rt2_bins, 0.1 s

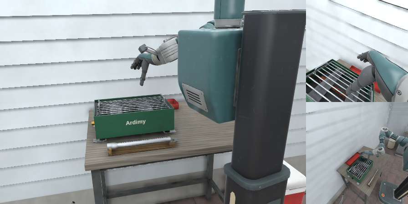R 513 93 1055, 43 31 -85, 90 -2 45, 96, tips 15 -12 123, 21 106 124, 4 106 125, -13 107 122, -28 104 102. Base. Camera -483 444 1284, 87 -37 -32, -40 -92 -3

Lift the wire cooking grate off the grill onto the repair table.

0 128 128 122 128 128 128 0 128 128 128 128 128 128 128 128 128 128 128 128 128 128 128 128 128 128
